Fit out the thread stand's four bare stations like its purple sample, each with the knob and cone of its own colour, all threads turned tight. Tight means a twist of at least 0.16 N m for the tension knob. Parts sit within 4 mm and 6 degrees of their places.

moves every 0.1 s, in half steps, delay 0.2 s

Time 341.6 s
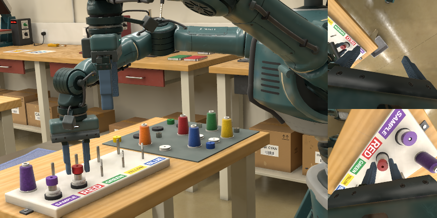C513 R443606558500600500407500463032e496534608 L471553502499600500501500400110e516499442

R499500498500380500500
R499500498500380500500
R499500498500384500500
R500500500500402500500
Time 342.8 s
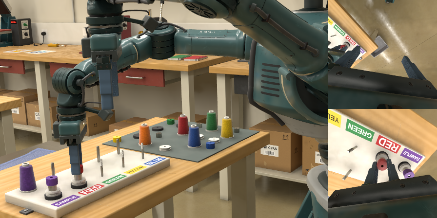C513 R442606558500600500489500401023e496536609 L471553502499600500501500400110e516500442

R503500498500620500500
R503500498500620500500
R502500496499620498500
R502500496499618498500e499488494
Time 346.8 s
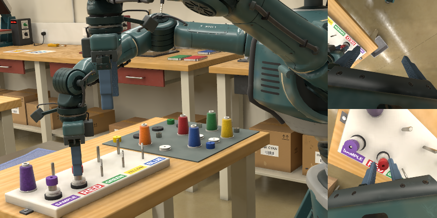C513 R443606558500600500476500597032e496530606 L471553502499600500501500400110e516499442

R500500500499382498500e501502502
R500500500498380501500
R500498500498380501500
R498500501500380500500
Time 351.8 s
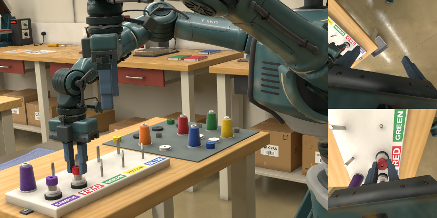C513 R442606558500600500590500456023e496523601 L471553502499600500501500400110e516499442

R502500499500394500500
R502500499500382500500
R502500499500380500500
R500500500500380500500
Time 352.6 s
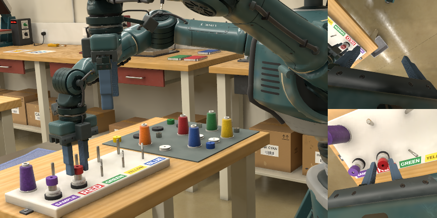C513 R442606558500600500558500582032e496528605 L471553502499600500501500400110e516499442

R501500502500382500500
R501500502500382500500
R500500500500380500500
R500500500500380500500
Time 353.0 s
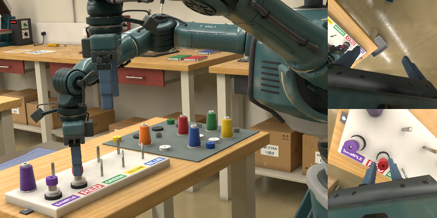C513 R443606558500600500476500597032e496531606 L471553502499600500501500400110e516499442

R500500500500380500500e498506501
R500500500500380500500
R498500501500380500500
R499500503499380498500
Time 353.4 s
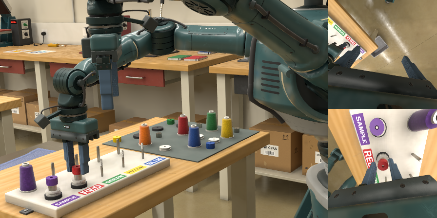C513 R443606558500600500411500546032e496533608 L471553502499600500501500400110e516499442

R498500501499380498500
R500500500500380500500
R497500499500380500500
R498500501500380500500e500504500
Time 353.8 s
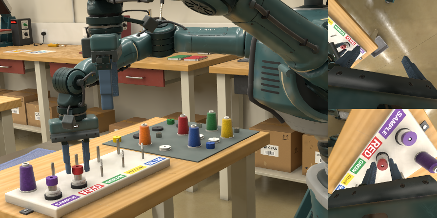C513 R443606558501600500407501462032e496535608 L471553502499600500501500400110e516499442

R500500500500382500500
R500500500500380500500
R499500498500384500500
R499500498500402500500
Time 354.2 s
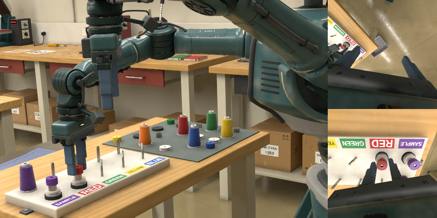C513 R442606558500600500468500405032e496536609 L471553502499600500501500400110e516499442

R499500498500430500468
R500500500500484500500
R500500500500538500500
R502500499500582500500e502488499
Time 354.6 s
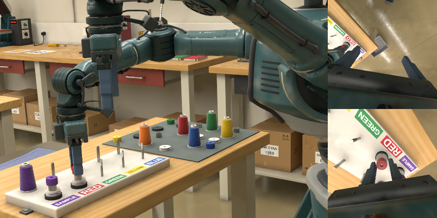C513 R442606558500600500536500407031e496537609 L471553502499600500501500400110e516499442

R502500499500608500500
R502500499500618500500
R503500498500618500500
R503500498500620500500
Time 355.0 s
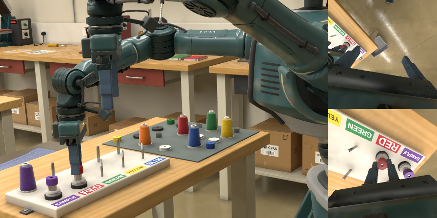C513 R442606559500600500488500401023e496536608 L471553502499600500501500400110e516500442

R502500496500620500500
R504500495500620500500
R504500495500620500500e500488496
R503500493499620498500
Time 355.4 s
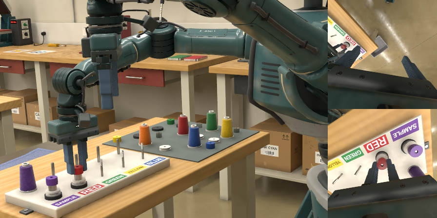C513 R442606559500600500418500443023e496535609 L471553502499600500501500400110e516500442

R503500493499620498500
R500500493500618500500
R500500493500618500500
R500500493498620501500e500484493
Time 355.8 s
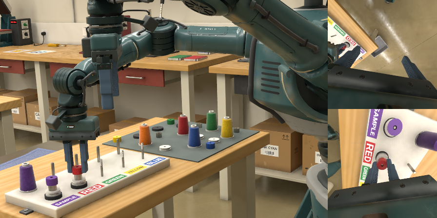C513 R443606559500600500403500526023e496533608 L471553502499600500501500400110e516499442

R499500494498620501500
R499500494500620500500
R496500493500620500500
R497500495498620501500
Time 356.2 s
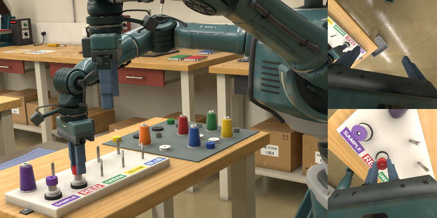C513 R443606559500600500456500590023e496531607 L471553502499600500501500400110e516499442

R495500496499620503500
R495500496500620500500
R496500498500620500500
R496500498501620502500e502480487
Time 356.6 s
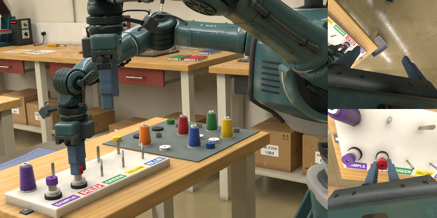C513 R443606558501600500539500592023e496529606 L471553502499600500501500400110e516499442

R496500500501620502500
R496500500503620501500
R497500502502618499500
R498500501500600500500
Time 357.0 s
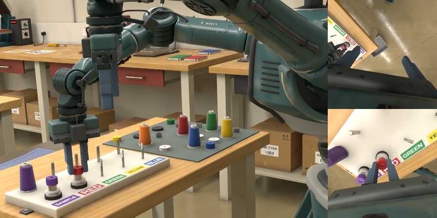C513 R443606558500600499595500531023e496526604 L471553502499600500501500400110e516499442

R499500503502574499500
R499500503502542499500
hold
hold
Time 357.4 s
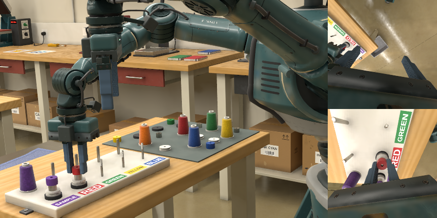C513 R442606558500600500592500462023e496524602 L471553502499600500501500400110e516499442

hold
R501500502500474500510
R501500502500446500509
R500500500500418500500
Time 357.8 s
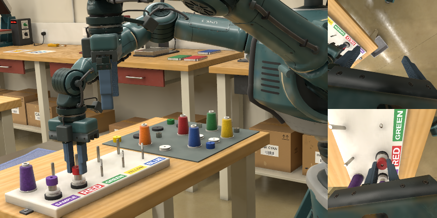C513 R442606558500600500590500456023e496524602 L471553502499600500501500400110e516499442

R501500497500400500500
R501500497500390500500
R502500499500386500500
R500500500500386500500
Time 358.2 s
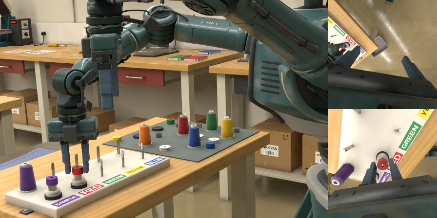C513 R442606558500600500600500507032e496526603 L471553502499600500501500400110e516499442

R500500500500386500500
R502500499500388500500e500506504
R502500499498386501500
R500498500498386501500
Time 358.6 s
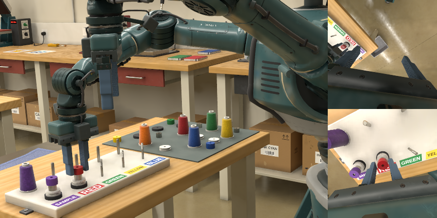C513 R442606558500600500564500577032e496529605 L471553502499600500501500400110e516499442

R500500500500386500500
R501500502500388500500
R500500500500388500500
R500500500500386500500
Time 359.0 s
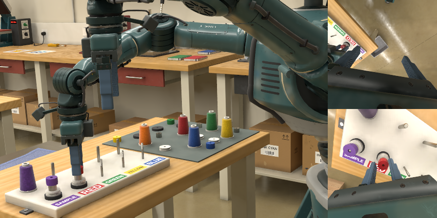C513 R443606558500600500488500599032e496530606 L471553502499600500501500400110e516499442

R500500500500386500500
R501500502500386500500e499504503
R499500503500386500500
R498500501500388500500
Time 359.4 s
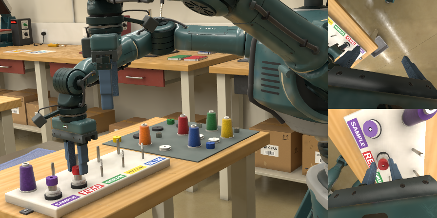C513 R443606558500600500420500560032e496533607 L471553502499600500501500400110e516499442

R498500501500392500500
R498500501500408500500
R500500500500432500468
R500500500500484500500
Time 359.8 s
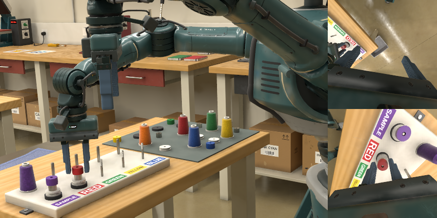C513 R443606558500600500401500484032e496534608 L471553502499600500501500400110e516499442

R500500500500536500500
R500500500500580500500
R502500499500604500500e500488496
R502500499500612500500
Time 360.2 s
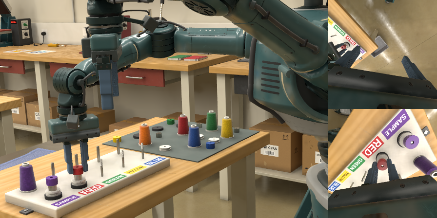C513 R443606558500600500405500468024e496535608 L471553502499600500501500400110e516499442

R502500499500614500500
R502500499500614500500
R503500498500614500500
R503500498500614500500e501484495
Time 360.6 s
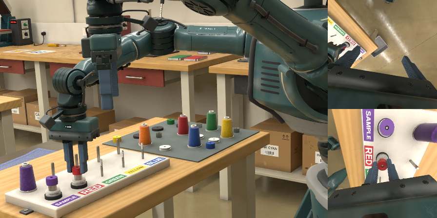C513 R442606558500600500410500543024e496533608 L471553502499600500501500400110e516499442

R503500498500614500500
R503500498500614500500
R502500496500614500500
R502500496500614500500
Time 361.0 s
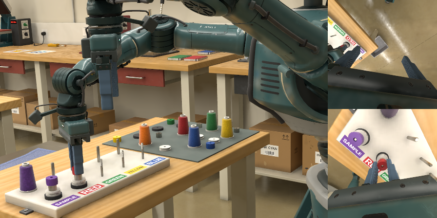C513 R442606558500600500470500595023e496530607 L471553502499600500501500400110e516499442

R502500496500614500500
R502500496500614500500
R501500495500610500500
R501500495500592500500e499486487
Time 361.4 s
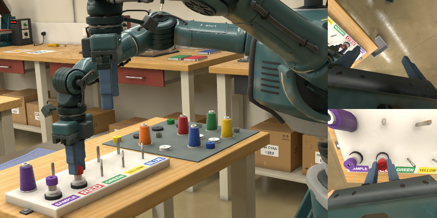C513 R442606558500600500549500587023e496529606 L471553502499600500501500400110e516499442

R501500495499572498500
R500500496499542498500
hold
hold
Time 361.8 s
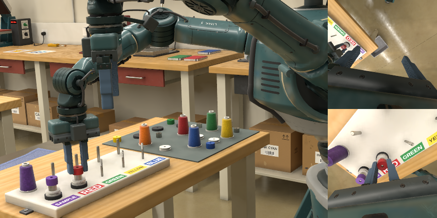C513 R443606558500600500592500539024e496526604 L471553502499600500501500400110e516499442

R499502498500502500510
hold
hold
hold
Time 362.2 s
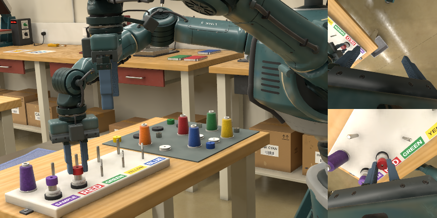C513 R442606558501600500595499533028e496526604 L471553502499600500501500400110e516499442

hold
hold
R500482500
R502464503498498501500
R511456519499492503500
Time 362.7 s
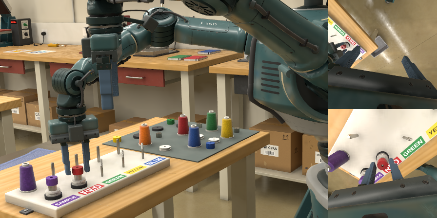C513 R442606558501600500595499532034e496526604 L471553502499600500501500400110e516499442

R522464541500484500500
R535478567500480500500
R547492586500478500503
R553500597500476500500
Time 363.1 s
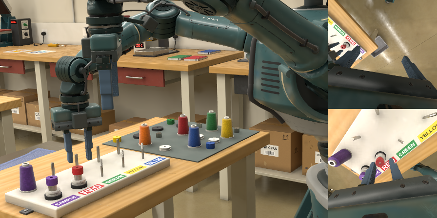C513 R445599562500600500593500537034e498521609 L471553502499600500501500400110e516499442

R552502595499476498504
R552500595501476497500
R553500597502476499500e558512589
R553500597500478500500
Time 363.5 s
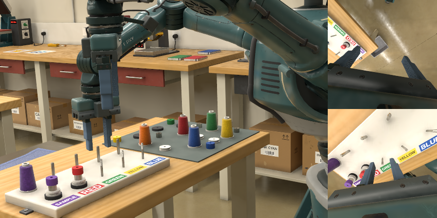C513 R455598580500600499585501552039e507518629 L471553502499600500501500400110e516499442

R552500595500478500500
R552500595500476500500e577528578
R552502595502476499503e581536573
R553502597502478499500e584532564
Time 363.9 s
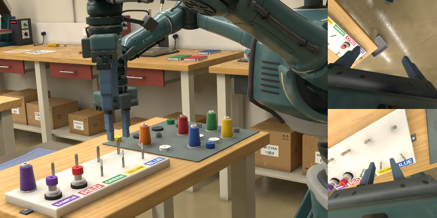C513 R466598601500600499575501566039e520520647 L471553502499600500501500400110e516499442

R552500595500478500500e586530554
R552500595500476500500e592536550
R551500598502476499503
R550500596502476499500
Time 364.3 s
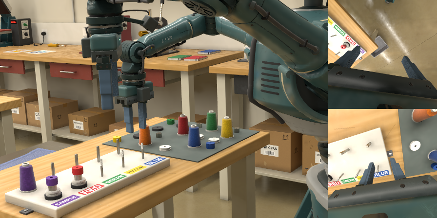C513 R477598620500600499563501578042e538527661 L471553502499600500501500400110e516499442

R552500595502476499500
R552500595500476500500
R552498595500478500500
R551500598502478499500
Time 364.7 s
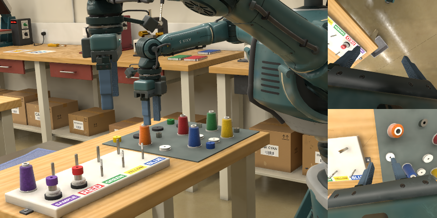C513 R488598641500600499549501587045e557536669 L471553502499600500501500400110e516499442

R551500598502476499500
R553500597502476499500
R552500595502476499500e554534493
R547504586500476500500e544532492
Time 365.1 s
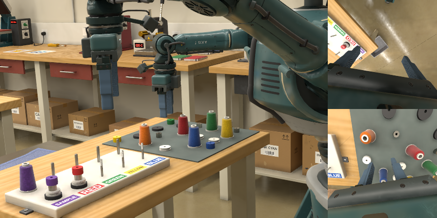C513 R499598660500600499534501594045e574544670 L471553502499600500501500400110e516499442

R540508574500478500500
R527516549502484499500
R514520524502490499500
R504516507
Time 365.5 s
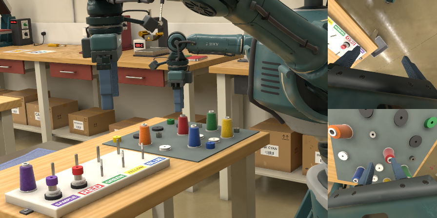C513 R510599678500600498518502598045e583550668 L471553502499600500501500400110e516499442

hold
hold
hold
hold
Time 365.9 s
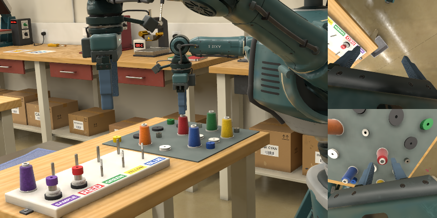C513 R511602681500600499513501599045e585551668 L471553502499600500501500400110e516499442

R499512498
R497524499
R498536501
R500538500
R502532499
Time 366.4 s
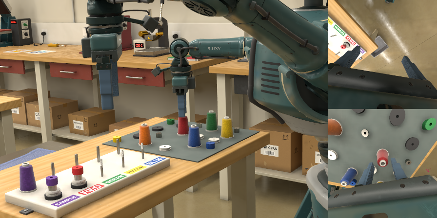C513 R511605681500600499513501599045e585550668 L471553502499600500501500400110e516499442

R500522500
R500514500
hold
R498502501
